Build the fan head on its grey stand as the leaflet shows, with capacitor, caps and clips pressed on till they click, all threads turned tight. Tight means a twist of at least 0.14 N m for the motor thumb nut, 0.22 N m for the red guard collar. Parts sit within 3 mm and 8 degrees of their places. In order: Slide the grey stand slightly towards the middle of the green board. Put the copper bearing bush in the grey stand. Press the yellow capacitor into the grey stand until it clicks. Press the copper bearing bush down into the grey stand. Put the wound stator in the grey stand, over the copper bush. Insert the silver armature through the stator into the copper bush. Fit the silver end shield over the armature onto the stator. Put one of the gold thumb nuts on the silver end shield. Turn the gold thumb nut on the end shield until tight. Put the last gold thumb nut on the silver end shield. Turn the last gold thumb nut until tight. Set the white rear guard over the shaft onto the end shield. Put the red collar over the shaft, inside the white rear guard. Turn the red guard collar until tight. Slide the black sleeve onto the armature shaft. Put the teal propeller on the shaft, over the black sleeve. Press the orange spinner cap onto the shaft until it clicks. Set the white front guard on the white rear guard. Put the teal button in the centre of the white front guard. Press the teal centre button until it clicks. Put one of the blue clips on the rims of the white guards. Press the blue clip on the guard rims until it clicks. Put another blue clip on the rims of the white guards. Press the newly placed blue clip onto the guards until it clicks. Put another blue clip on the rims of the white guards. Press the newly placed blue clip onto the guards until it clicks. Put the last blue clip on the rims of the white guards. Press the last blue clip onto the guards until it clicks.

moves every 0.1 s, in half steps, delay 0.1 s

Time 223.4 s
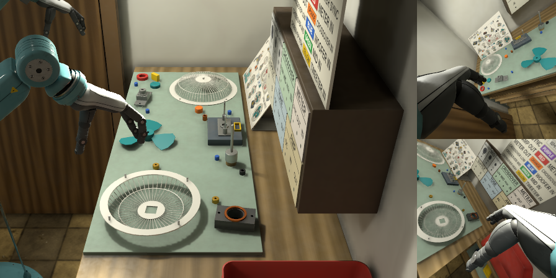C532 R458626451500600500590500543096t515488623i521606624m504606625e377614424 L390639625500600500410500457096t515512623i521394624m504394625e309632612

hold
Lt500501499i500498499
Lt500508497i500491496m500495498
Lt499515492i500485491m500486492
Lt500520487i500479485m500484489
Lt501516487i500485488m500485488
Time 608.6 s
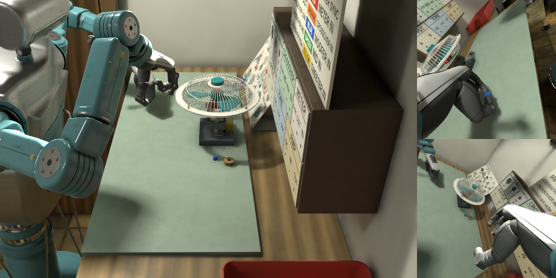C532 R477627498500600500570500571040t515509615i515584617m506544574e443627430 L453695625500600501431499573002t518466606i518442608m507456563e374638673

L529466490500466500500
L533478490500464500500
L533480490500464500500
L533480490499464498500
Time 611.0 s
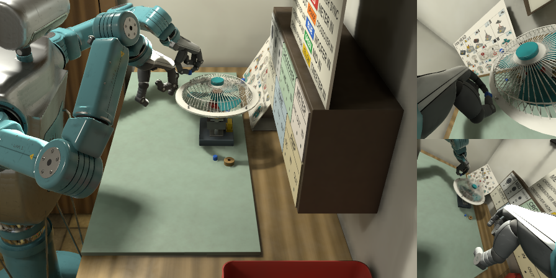C532 R477627498500600500570500571040t515509615i515584617m506544574e443627430 L491667613500600501423500436002t518466606i518442608m507456563e433636657

hold
L500502500
hold
hold
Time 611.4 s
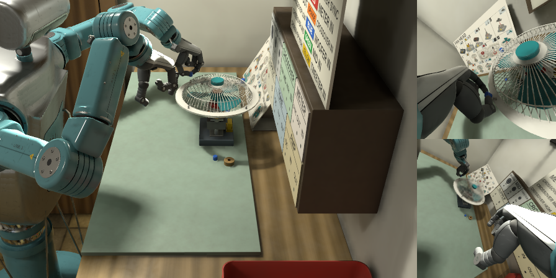C532 R477627498500600500570500571040t515509615i515584617m506544574e443627430 L491668613500600500424500435002t518466606i518442608m507456563e433636657

hold
L499502498
L498508496
L499512494
L500514496
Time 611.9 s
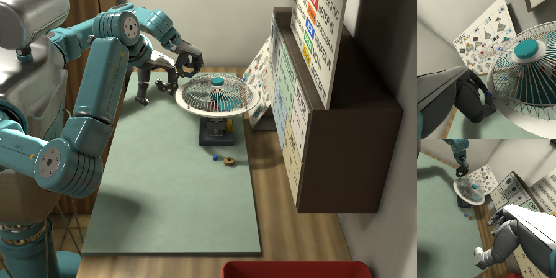C532 R477627498500600500570500571040t515509615i515584617m506544574e443627430 L491670612500600500424500435002t518466606i518442608m507456563e434637657

L500512500
L499512503
L500510500
L500512500
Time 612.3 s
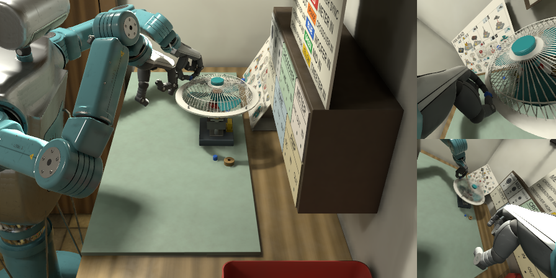C532 R477627498500600500570500571040t515509615i515584617m506544574e443627430 L491672612501600500424501435002t518466606i518442608m507456563e433638657

L500514500
hold
hold
hold
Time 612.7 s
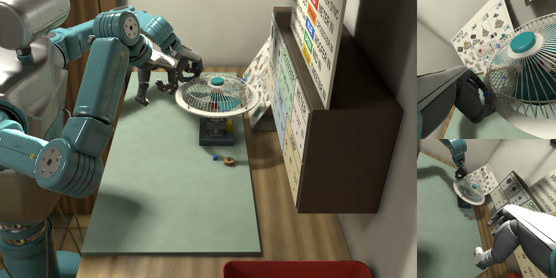C532 R477627498500600500570500571040t515509615i515584617m506544574e443627430 L491673612500600500424500435002t518466606i518442608m507456563e433639657

Lt500498499i501504498m500499500
Lt500499500i500501500m500499500
Lt500501500i500499500m500501500
Lt500502500i500499500m500501500
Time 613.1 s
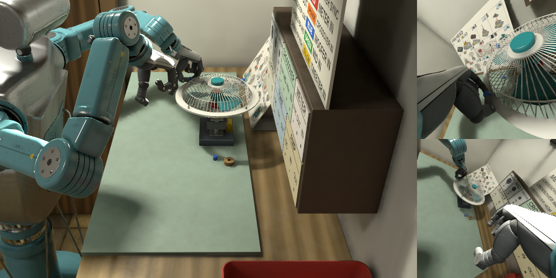C532 R477627498500600500570500571040t515509615i515584617m506544574e443627430 L491673612500600500424500435003t518466606i518441609m507455563e433639657

Lt500502500i500498499
Lt500503500i500498499
Lt500504500i499494499m500500502
Lt500502500i499496500m500501506
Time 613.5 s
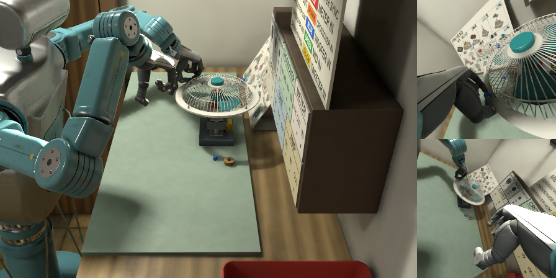C532 R477627498500600500570500571040t515509615i515584617m506544574e443627430 L491673612500600500424500435008t518470606i518438608m507456563e433639657

Lm500501507
Lm500500506
L500498500m500499505
L500486500e498486501
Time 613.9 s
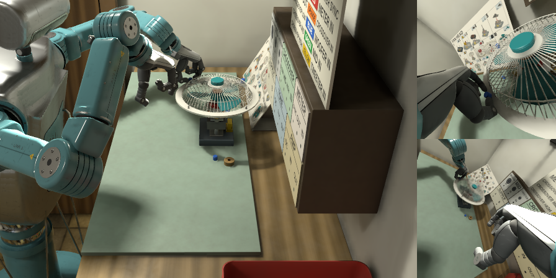C532 R477627498500600500570500571040t515509615i515584617m506544574e443627430 L491673612500600500424500435010t518471606i517435608m507457572e433638657

L502476499m500500502e499472498
L502482499m500500501
L500494500
L498500501
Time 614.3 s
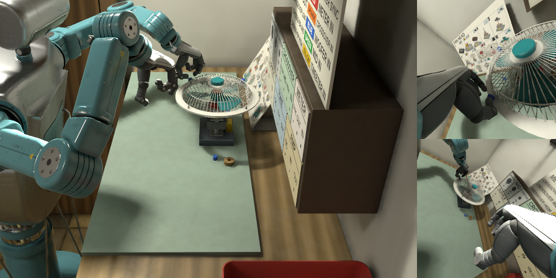C532 R477627498500600500570500571040t515509615i515584617m506544574e443627430 L491670612500600500424500435010t518471606i517435608m507456574e433635657

Lt500497501i500503500m500500501
Lt500495501i501505500
Lt500496500i501505500
Lt500497500i501505500
Li501505500
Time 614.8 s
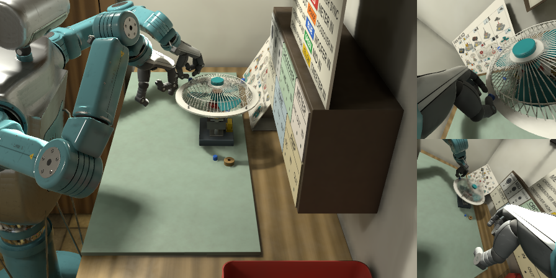C532 R477627498500600500570500571040t515509615i515584617m506544574e443627430 L491670612500600500424500435003t518466607i518440608m507457574e433635657

Lt500498500i500505500
Lt500498500i500505500
Lt500497500i500505500
Lt500497499
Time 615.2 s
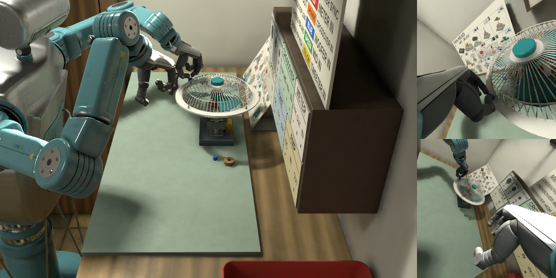C532 R477627498500600500570500571040t515509615i515584617m506544574e443627430 L491670612500600500424500435000t518464607i519446608m507457574e433635657

Lt500497499i500502499
Lt500496500
L500506500t500496500
L500512500t500496500
L500514500t500499498i500503498m500500499
